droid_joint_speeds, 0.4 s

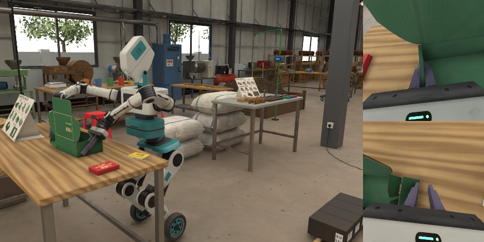R joints 110 49 -113 88 -78 58 -140, 602 -245 55, 36 23 -91, -1 -97 -25, 31. L joints 112 26 -127 111 -136 60 -74, 596 118 24, 75 0 -66, 0 -100 0, 9. Torso joints 227. Base. Camera 1410 1633 556, -72 -67 -21, -68 73 0

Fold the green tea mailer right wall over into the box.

[0.17, -0.15, 0.04, 0.22, -0.23, 0.00, 0.46, 0.75, 0.00, 0.00, 0.00, 0.00, 0.00, 0.00, 0.00, 0.93, 0.000, 0.000, 0.000, 0.000]
